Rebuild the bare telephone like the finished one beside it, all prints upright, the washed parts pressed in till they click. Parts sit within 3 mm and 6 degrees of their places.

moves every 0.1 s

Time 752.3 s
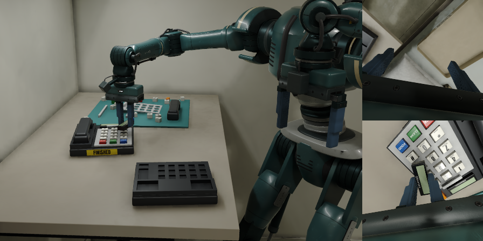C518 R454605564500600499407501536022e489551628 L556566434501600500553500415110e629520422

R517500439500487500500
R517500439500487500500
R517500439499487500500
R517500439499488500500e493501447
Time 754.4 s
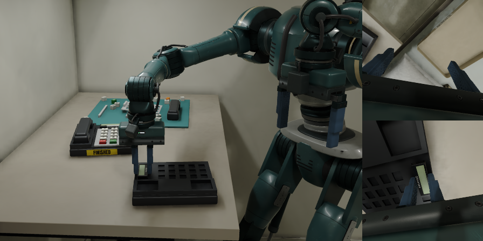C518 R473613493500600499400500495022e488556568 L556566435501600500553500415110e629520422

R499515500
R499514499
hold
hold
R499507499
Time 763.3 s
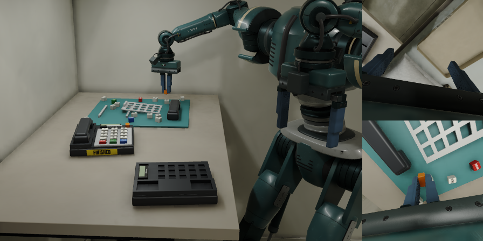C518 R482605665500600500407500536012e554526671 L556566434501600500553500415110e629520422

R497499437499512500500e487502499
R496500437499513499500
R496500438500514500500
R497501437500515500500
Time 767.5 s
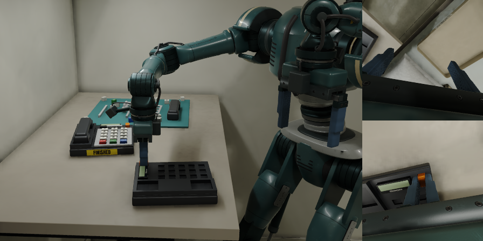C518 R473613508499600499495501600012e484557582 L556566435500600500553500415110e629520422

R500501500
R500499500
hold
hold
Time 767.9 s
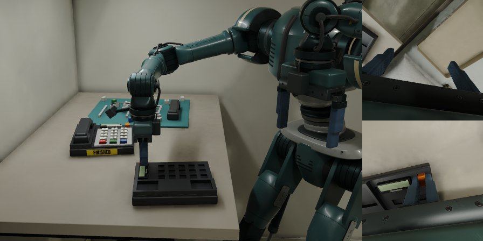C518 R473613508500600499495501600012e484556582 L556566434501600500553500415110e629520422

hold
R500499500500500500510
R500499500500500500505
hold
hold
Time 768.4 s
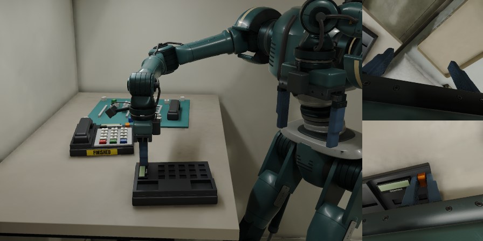C518 R473613508500600499495501600017e484556582 L556566434501600500553500415110e629520422

R500499500
R500490500
R499481503500500500516
R497483520
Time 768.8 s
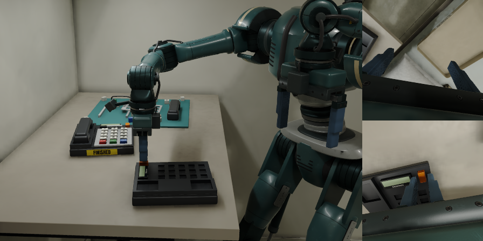C518 R472609508500600499495501600021e483555583 L556566434501600500553500415110e629520422

R496493540
R494499556
R493500563e501493560
R493500565500500499500
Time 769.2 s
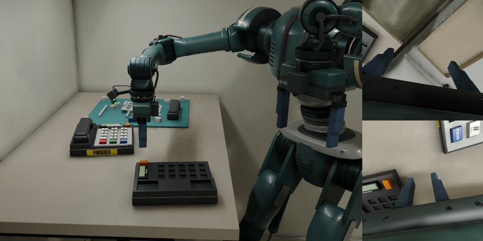C518 R470607532499600499495501600033e483553604 L556566434501600500553500415110e629520422

R493500565
R493501566
R492500566
R492500566
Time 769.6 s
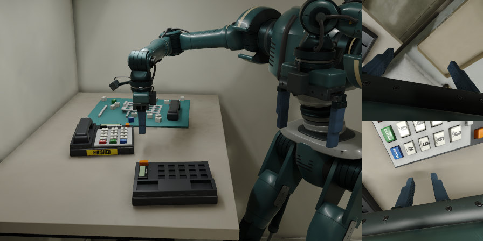C518 R467607560500600499495501600033e490549629 L556566434501600500553500415110e629520422

R492500566
R493500565
R492500566
R492500566
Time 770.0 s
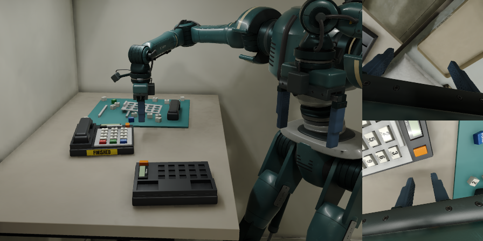C518 R464607588500600499495501600033e503544649 L556566434501600500553500415110e629520422

R492500565
R493500565
R492500566500499500500
R492500566
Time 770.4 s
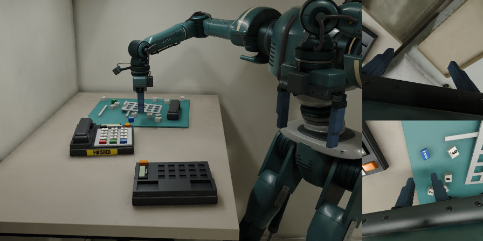C518 R461607612500600499494501600033e517537660 L556566434501600500553500415110e629520422

R492500565
R492500565e521492511
R492499566e516497508
R492499566
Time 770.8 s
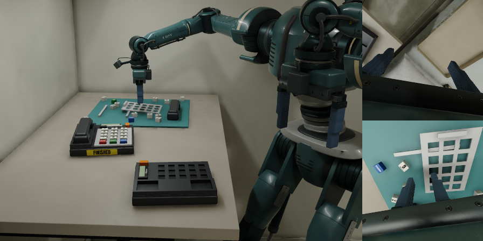C518 R458607643500600499494501600033e526533665 L556567434501600500553500415110e629520422

R493500566
R492501566
R492501565
R493505558
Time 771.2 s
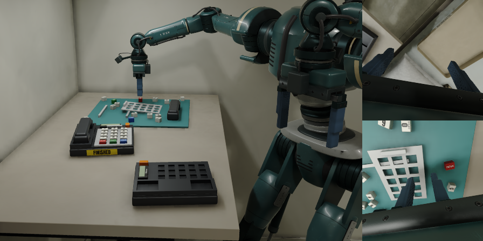C518 R455608670500600498494502600033e528532666 L556566434501600500553500415110e629520422

R494509549
R496512534
R497513521
R499509509
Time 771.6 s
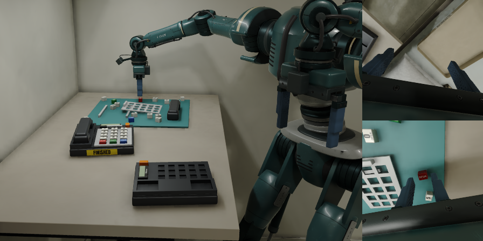C518 R453612683500600499494501600033e523535664 L556566434501600500553500415110e629520422

hold
R500500500
hold
hold
R501508498500502499500
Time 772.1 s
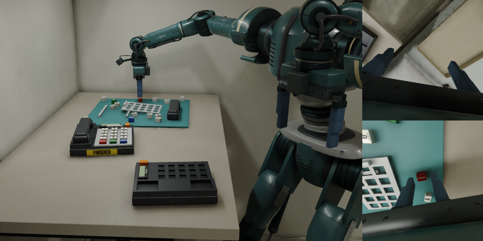C518 R453613683500600499494501600033e522535663 L556566434501600500553500415110e629520422

R501515498500504499500
R501514499500503500500
R501508500
R500504499
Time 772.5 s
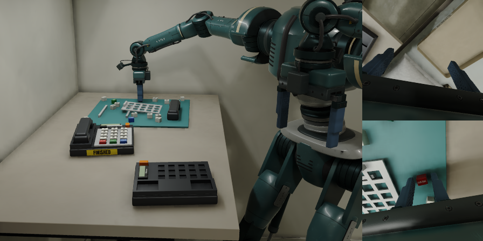C518 R454618683500600499497501600033e521536663 L556566434501600500553500415110e629520422

hold
hold
R500500501500500500466
hold
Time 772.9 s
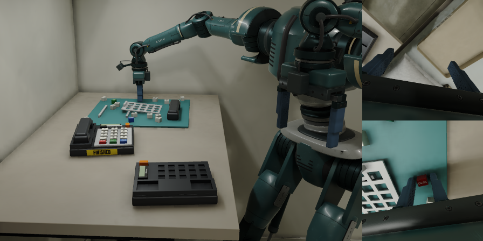C518 R454618683500600499497501600026e521536663 L556566434501600500553500415110e629520422

hold
hold
hold
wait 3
R500488499
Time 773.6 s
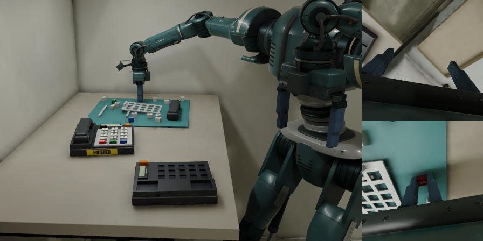C518 R454618683500600499497501600018e521536663 L556566434501600500553500415110e629520422

R501476497
R505470486
R510473471e522493511
R514481455e524493510
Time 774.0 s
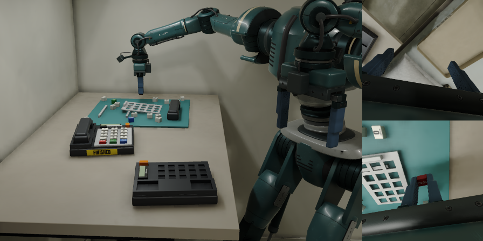C518 R456607677500600499497501600018e527533666 L556566434501600500553500415110e629520422

R517490443
R520497438
R520499437
R520501437
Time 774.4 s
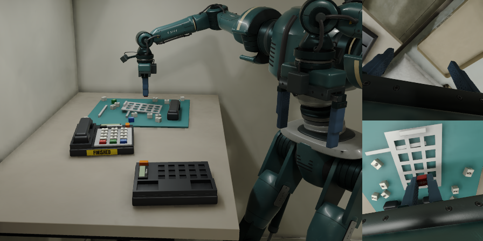C518 R463604652500600500497500600018e534529668 L556566434501600500553500415110e629520422

R520501437
R520501436e493504498
R520500437e487509496
R520501437
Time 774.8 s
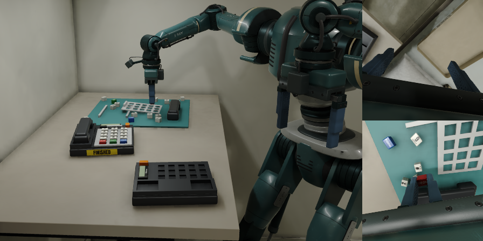C518 R471605626500600499497501600018e531531667 L556566434501600500553500415110e629520422

R520501438500499500500
R520501437
R519500438
R519500438
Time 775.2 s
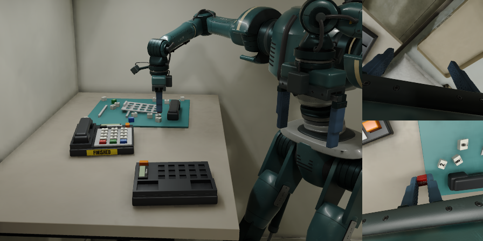C518 R479605599500600500496500600018e519536662 L556566434501600500553500415110e629520422

R519500438
R520500438
R519500438
R519500437499499500500e459520450
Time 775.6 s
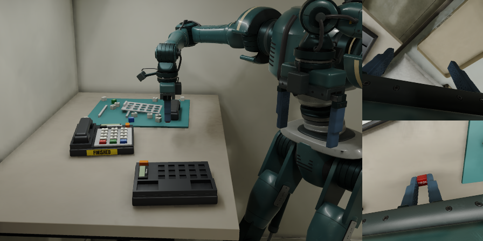C518 R487605573500600500496500600018e502545647 L556566434501600500553500415110e629520422

R519500438e463518444
R520500438e467516439
R520501437
R519501437
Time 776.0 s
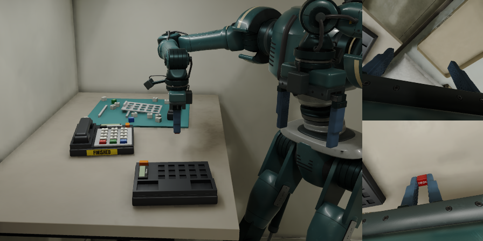C518 R495605547500600499495501600018e487552622 L556567434501600500553500415110e629520422

R519500438
R520500438
R520500438
R520500438500499501500
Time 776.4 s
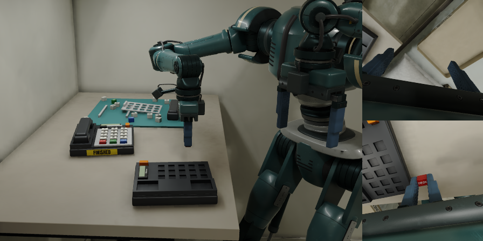C518 R503605521500600499496501600018e483557594 L556566434501600500553500415110e629520422

R519501438
R518503443
R515505452
R511508466
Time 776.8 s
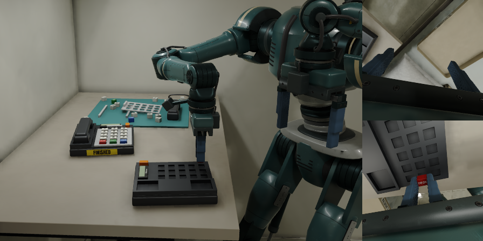C518 R510606497500600500495500600018e488558569 L556566434501600500553500415110e629520422

R506510478
R503508489
hold
hold
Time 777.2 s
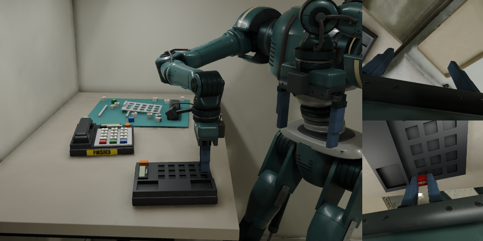C518 R512609491500600499495501600018e490559563 L556566434501600500553500415110e629520422

hold
hold
R500504501
R500509501
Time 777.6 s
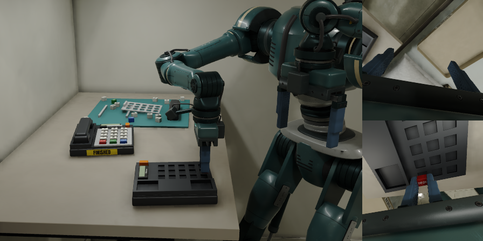C518 R512610491500600499495501600018e490559564 L556566434501600500553500415110e629520422

R499511501
R499510500
R500511500
R501513500
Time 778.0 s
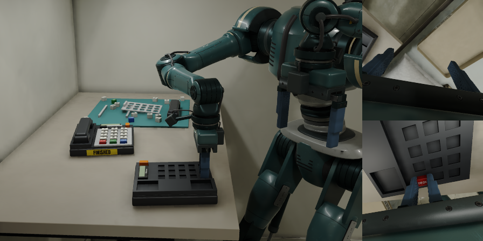C518 R512614491500600499495501600018e491561564 L556566435501600500553500415110e629520422

R500512500
R500513500
R500514500500500499500
hold
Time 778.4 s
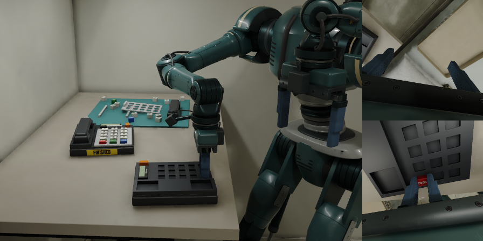C518 R512614491500600499495501600018e491561564 L556566435501600500553500415110e629520422

hold
R500506500
R500500500
R500499500
hold
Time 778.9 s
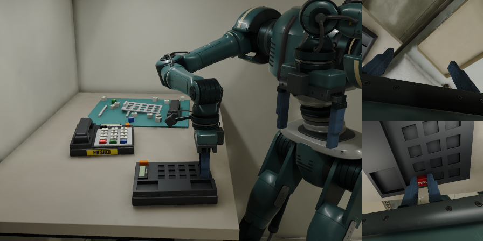C518 R512614491501600499495501600018e491561564 L556567434501600500553500415110e629520422

hold
hold
R500499500500500500510
R500499500500500501505
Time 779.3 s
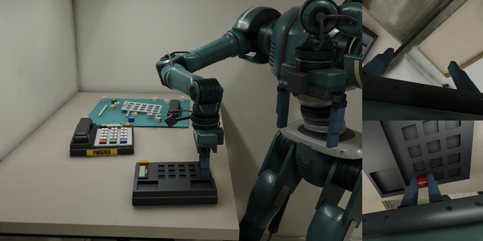C518 R512613492501600499495501600024e491561564 L556566434501600500553500415110e629520422

hold
hold
R500498500
R500489500
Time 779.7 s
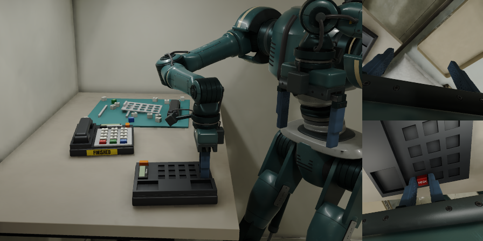C518 R512612492500600499495501600023e491561564 L556566434501600500553500415110e629520422

R499481503500499499510
R495483519500498500500
R491491537500496500500
R488497552500494500500e483495550
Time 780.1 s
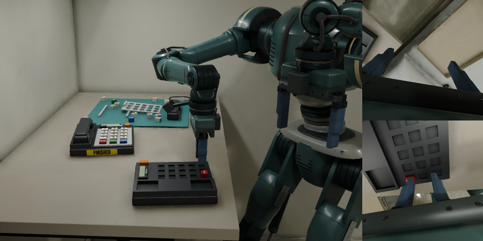C518 R510607502500600499491501600033e487558571 L556566434501600500553500415110e629520422

R486499560500492499500
R486500563500490499500
R486500563501489500500
R486500562501489500500
